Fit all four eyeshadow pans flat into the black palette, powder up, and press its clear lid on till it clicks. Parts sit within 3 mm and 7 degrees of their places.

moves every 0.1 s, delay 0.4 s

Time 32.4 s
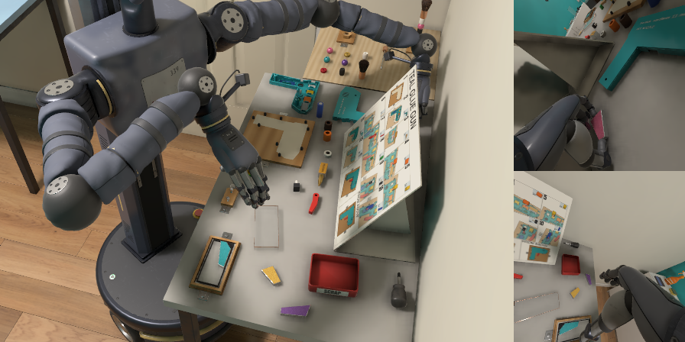C547 R494712442500600500571500430096t515488623i521606624m504606625r487607622l472604602e423679401 L617776561523596486550500586027t515482607i516425607m506455563r490458556l478459551e548707602

R493442475500481500500 L453465499491513500500r500501502
R493443477500481500500 L441478499489513501500t500499499m500501502l500501502
R493449479500481500500 L436486498489512502500i500502500m500501502r500500502
R495467483500485499500 L435491495489511503500
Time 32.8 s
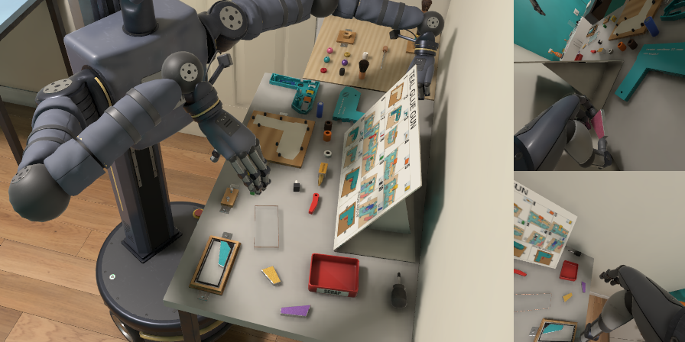C547 R492692434500600500586500448096t515488623i521606624m504606625r487607622l472604602e412672400 L614756561522596482559502581027t516482607i516424607m506455564r490458557l479459552e547701605

R498485488500490499500 L436494492490511504500r500500501e473474517
R500496494499495500500 L437496487493511504500t499499500m500500501l501500501e474486516
R500499498499498500500 L438497481496510504500e478496514
L440499475498510504500e484499510
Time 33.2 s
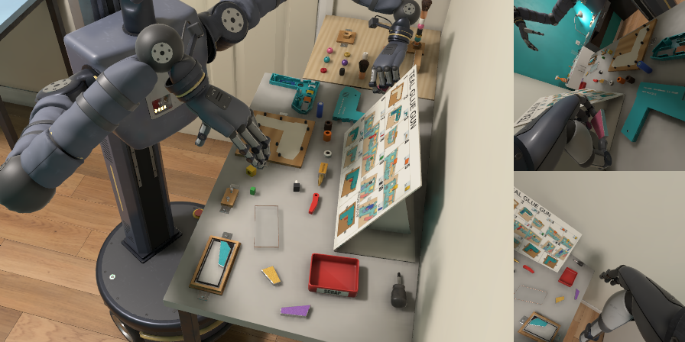C547 R489670425500600500597500474096t515488623i521606624m504606625r487607622l472604602e406668401 L589747560517592465573513568027t516482607i516424607m506456567r490458560l478460554e535684619

L441500469500510504500r500500501
R500501500 L444500464503509504500
L446501461505509503500
L448502458507509502500m500500501
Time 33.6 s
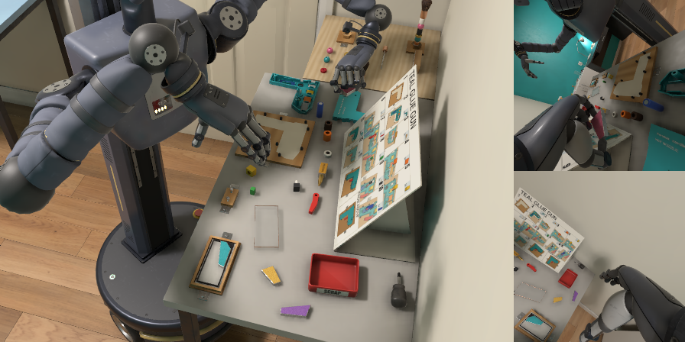C547 R488667422500600500598500481096t515488623i521606624m504606625r487607622l472604602e406668401 L566745555507589456580521556027t515482607i516424607m506456568r490458560l479460555e524676626

L450502456508508501500
L452502454508508501500
L454502452507508500500
L457502449507508499500
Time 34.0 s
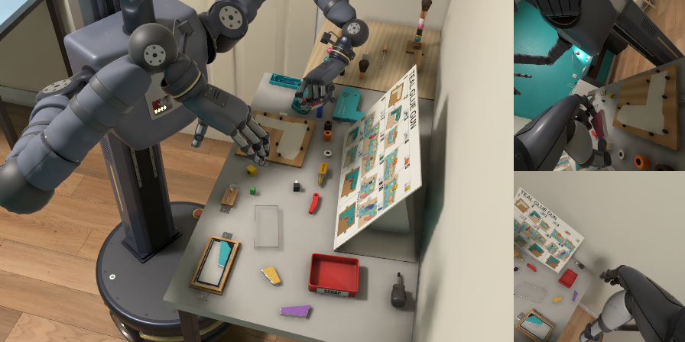C547 R488668423500600500598500481096t515488623i521606624m504606625r487607622l472604602e406668401 L538745538496592460587522544027t515482607i516424607m506456568r490458561l479460555e523676626

L458502448506508499500
L461502446504509498500
L463501444503509498500
L465501443502509497500
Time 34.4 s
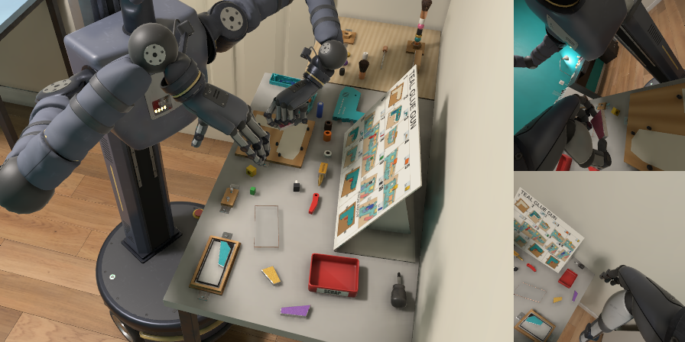C547 R488668423500600499598499481096t515488623i521606624m504606625r487607622l472604602e406668401 L520746522493595471591518536027t515482607i516424607m506456569r490458561l479460555e537688617

L466501442501509497500
L469501441500509497500e503516411
L472501440498510497500
L475501439497510497500
